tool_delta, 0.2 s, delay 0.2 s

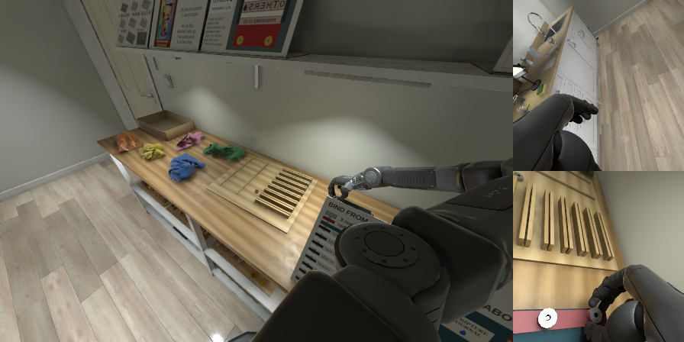R 346 555 513, 0 100 0, -37 0 93, 19, tips 15 30 124, 24 63 125, 6 65 125, -10 40 61, -21 40 55. L -474 278 -138, 0 100 0, 96 0 -29, 96, tips 15 12 123, 21 -106 124, 4 -106 125, -13 -107 122, -28 -104 102. Base. Head -43 39. Camera 622, 0 62 78, 100 0 0

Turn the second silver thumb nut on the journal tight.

R500500501500500464505t500498500i500503500m500501500r500500502l500499502 L500501500500500500500 B500500500 E501500
